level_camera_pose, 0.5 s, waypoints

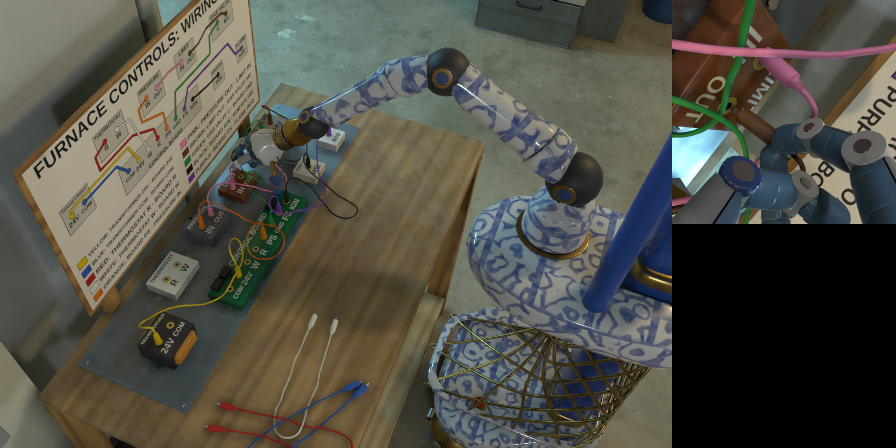R -241 1155 1142, -79 61 9, -60 -79 8, 13, tips 0 28 102, 7 -4 140, -7 -4 140. Base. Camera 2071, 1 77 63, 100 -1 0
R440789535421561509440421508013t500500500i500500500m500500500 B500500500

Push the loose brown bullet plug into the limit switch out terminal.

R439791537421561510440421507018i483499489m517498488 B500499500
